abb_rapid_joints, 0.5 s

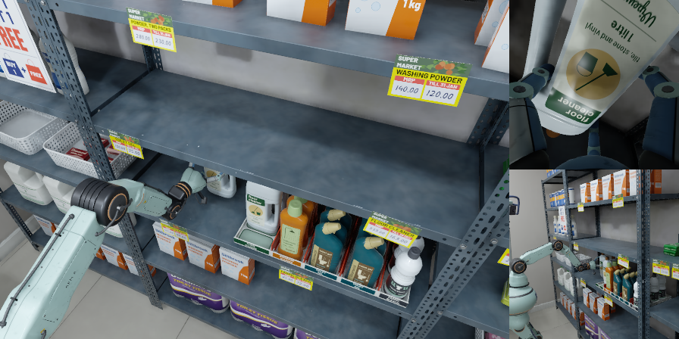R joints -4 60 80 14 -57 -98, 819 15 142, 99 -12 1, 12 99 0, 124, tips 0 -70 147, 61 35 146, -61 35 146. Torso joints 313. Base. Camera -35 -556 1071, 66 30 -69, 42 -91 0
MoveAbsJ [-4.4,60.4,80.5,13.6,-57.0,-97.8], vmax, fine, tool0;
g_MoveTo 124.1;
Set_thumb [0.0,-69.7,146.9];
Set_index [60.9,34.9,146.4];
Set_middle [-61.2,34.8,146.3];
Set_torso [313.2];
Set_base [0.0,0.0,0.0];

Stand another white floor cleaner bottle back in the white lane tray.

g_MoveTo 91.3;
Set_thumb [0.0,-49.2,147.0];
Set_index [42.8,24.4,146.0];
Set_middle [-44.8,26.5,146.0];
Set_base [-0.1,-0.1,0.0];
